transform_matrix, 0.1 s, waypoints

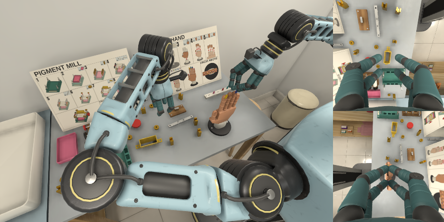R 349 11 270, 6 51 -86, 100 -2 5, 0, tips 18 -5 131, 19 8 130, -19 6 131, -19 -8 131. L 405 278 237, 0 -1 -100, -100 4 0, 25, tips 18 21 131, 19 -21 131, -19 -21 131, -19 21 131. Base. Camera 60 401 676, 57 -23 -79, -41 -91 -3
right matrix: -0.006 0.998 0.056 0.349 0.858 -0.023 0.513 0.011 0.514 0.052 -0.856 0.270; gripper: 0.000; thumb: 0.018 -0.005 0.131; index: 0.019 0.008 0.130; middle: -0.019 0.006 0.131; ring: -0.019 -0.008 0.131
left matrix: -0.035 -0.999 -0.005 0.405 -0.999 0.035 -0.013 0.278 0.013 0.004 -1.000 0.237; gripper: 0.025; thumb: 0.018 0.021 0.131; index: 0.019 -0.021 0.131; middle: -0.019 -0.021 0.131; ring: -0.019 0.021 0.131
base: 0.000 0.000 0.000

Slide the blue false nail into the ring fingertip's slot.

right matrix: -0.004 0.999 0.050 0.350 0.859 -0.022 0.512 0.010 0.513 0.045 -0.857 0.262; thumb: 0.018 -0.003 0.130; index: 0.019 0.004 0.129; middle: -0.019 0.001 0.129; ring: -0.019 -0.004 0.129
left matrix: -0.035 -0.999 -0.005 0.405 -0.999 0.035 -0.012 0.278 0.013 0.004 -1.000 0.237; gripper: 0.026; thumb: 0.019 0.021 0.131; middle: -0.019 -0.021 0.132
base: 0.000 -0.001 0.000
